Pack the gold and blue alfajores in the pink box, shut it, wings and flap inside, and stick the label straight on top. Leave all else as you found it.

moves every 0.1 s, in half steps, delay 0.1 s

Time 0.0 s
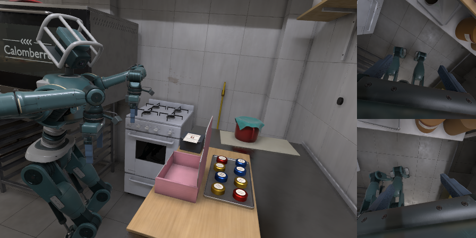C518 R435596420500600500508500400110e373548377 L452589507500600499508499400110e442537582

hold
R500496500 L500496500
R500486500e500486500 L500486500e500486500
R500472500e500470500 L500472500e500472500
R500460500e500460500 L500460500e500460500
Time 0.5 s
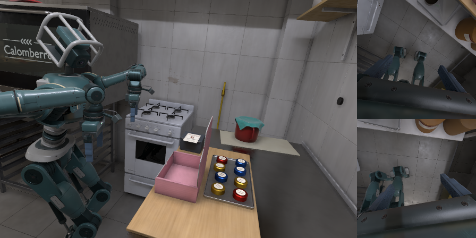C518 R435593420500600500508500400110e373547377 L452587507500600499508499400110e442536582

R500452500e502460499 L500452500e500456500
R500448500e502458499 L500448500e498454501
R500454500e502458499 L500454500e500456500
R500458500e502458499 L500458500e500456500
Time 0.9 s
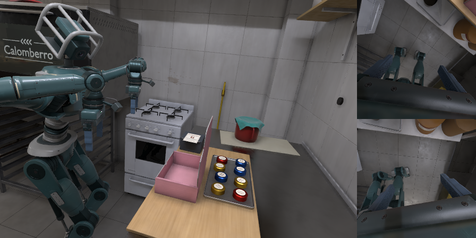C518 R435583420501600500508500400110e374538377 L452576507500600499508499400110e442526582

R500458500e500456500 L500458500e500456500
R500458500e500456500 L500458500e500458500
R500458500e500456500 L500458500e500458500
R500458500e500456500 L500458500e500458500
